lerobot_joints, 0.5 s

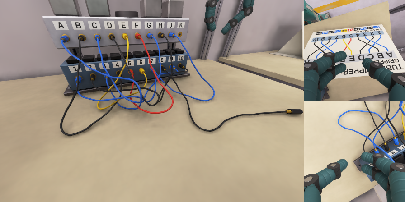R joints 117 88 -106 101 114 -70 -34, 474 -337 194, 13 14 -98, 43 88 18, 23, tips 0 -20 146, 12 19 147, -12 19 147. L joints 86 118 -44 109 122 -115 -84, 264 454 362, -1 1 -100, 30 95 1, 27, tips 0 22 146, 12 -21 147, -12 -21 147. Torso joints 478. Base. Head -20 35. Camera 190 -30 198, 77 -28 -58, -34 -94 0
{"right_j1.pos": 116.7, "right_j2.pos": 87.6, "right_j3.pos": -106.3, "right_j4.pos": 101.0, "right_j5.pos": 113.7, "right_j6.pos": -69.7, "right_j7.pos": -33.6, "right_grip.pos": 18, "right_thumb_x.pos": 0.0, "right_thumb_y.pos": -20.4, "right_thumb_z.pos": 145.7, "right_index_x.pos": 11.5, "right_index_y.pos": 19.4, "right_index_z.pos": 146.6, "right_middle_x.pos": -11.5, "right_middle_y.pos": 19.3, "right_middle_z.pos": 146.7, "left_j1.pos": 85.9, "left_j2.pos": 117.9, "left_j3.pos": -44.1, "left_j4.pos": 109.0, "left_j5.pos": 122.0, "left_j6.pos": -115.0, "left_j7.pos": -83.7, "left_grip.pos": 21, "left_thumb_x.pos": 0.0, "left_thumb_y.pos": 22.3, "left_thumb_z.pos": 145.7, "left_index_x.pos": 11.5, "left_index_y.pos": -21.2, "left_index_z.pos": 146.6, "left_middle_x.pos": -11.5, "left_middle_y.pos": -21.4, "left_middle_z.pos": 146.5, "t1.pos": 477.9, "forward.pos": 0.0, "left.pos": 0.0, "turn_left.pos": 0.0, "pan.pos": -20.1, "tilt.pos": 35.4}

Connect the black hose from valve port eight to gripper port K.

{"right_j1.pos": 115.9, "right_j2.pos": 106.2, "right_j3.pos": -109.6, "right_j4.pos": 116.5, "right_j5.pos": 102.0, "right_j6.pos": -74.3, "right_j7.pos": 7.9, "right_grip.pos": 20, "right_thumb_x.pos": 0.0, "right_thumb_y.pos": -21.8, "right_thumb_z.pos": 145.7, "right_index_x.pos": 11.5, "right_index_y.pos": 20.4, "right_index_z.pos": 146.6, "right_middle_x.pos": -11.5, "right_middle_y.pos": 20.3, "right_middle_z.pos": 146.7, "left_j1.pos": 85.9, "left_j2.pos": 117.9, "left_j3.pos": -44.1, "left_j4.pos": 109.0, "left_j5.pos": 121.9, "left_j6.pos": -115.1, "left_j7.pos": -83.7, "left_grip.pos": 21, "left_thumb_x.pos": 0.0, "left_thumb_y.pos": 21.6, "left_thumb_z.pos": 145.6, "left_index_x.pos": 11.5, "left_index_y.pos": -20.6, "left_index_z.pos": 146.5, "left_middle_x.pos": -11.5, "left_middle_y.pos": -21.5, "left_middle_z.pos": 146.5, "t1.pos": 477.9, "forward.pos": 0.0, "left.pos": 0.0, "turn_left.pos": 0.0, "pan.pos": -20.1, "tilt.pos": 35.4}
